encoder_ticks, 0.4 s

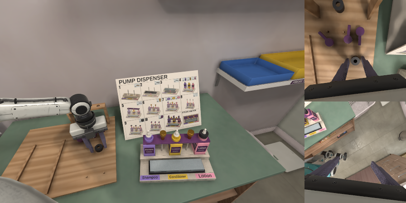R joints 16 116 11 111 -55 105 -155, 297 -412 387, 0 0 -100, 0 -100 0, 128. L joints 60 83 -83 112 77 -70 80, 354 420 26, 0 0 -100, 76 -65 0, 49. Torso joints 392. Base. Head 26 38. Camera 148 38 574, 71 34 -62, 44 -90 0
2234,3372,2173,3314,1425,3240,280,128,2726,2990,1109,3318,2928,1246,2962,49,392,0,0,2048,2343,2480

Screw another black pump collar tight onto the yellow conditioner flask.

2233,3372,2173,3314,1424,3240,280,128,2724,2988,1108,3317,2926,1249,2963,19,392,0,0,2048,2343,2480
